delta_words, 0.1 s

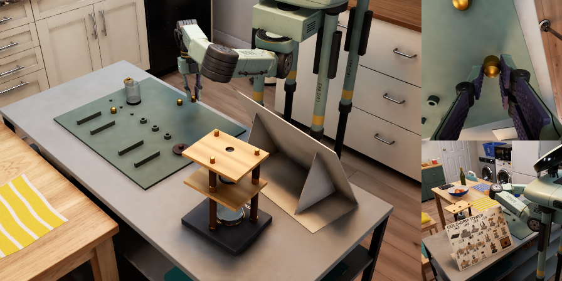R -72 947 1605, 6 98 -19, 95 0 32, 21. Base. Camera 1828, -1 58 81, 100 1 0

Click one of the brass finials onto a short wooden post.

R left 7 up 45 near 36 tipaway 0 close 10 B500500500
